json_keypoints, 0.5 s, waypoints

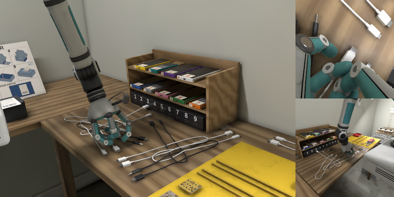R 453 -3 15, 9 -45 -89, -95 22 -20, 24, tips 0 -31 138, -21 7 91, 9 12 131, 13 1 116, 11 -10 115. Base. Camera 159 -779 459, 45 82 -34, 86 -50 -7
{"arm": {"points": [443.1, 51.4, 122.0, 474.2, -7.5, 19.8, 432.5, 2.2, 10.9], "thumb": [0.0, -31.2, 138.1], "index": [-20.9, 6.7, 90.9], "middle": [8.6, 12.1, 130.5], "ring": [13.4, 0.7, 115.9], "little": [10.7, -9.8, 115.2]}, "base": [0.0, 0.0, 0.000]}

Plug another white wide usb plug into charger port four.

{"arm": {"points": [442.5, 48.9, 106.4, 461.1, -9.7, 2.4, 435.0, -1.3, -3.3], "thumb": [0.0, -30.6, 136.9], "index": [-20.4, 6.3, 93.1], "middle": [4.1, 7.3, 125.0], "ring": [12.4, -4.3, 110.9], "little": [12.7, -4.9, 110.2]}, "base": [0.1, -0.1, 0.000]}
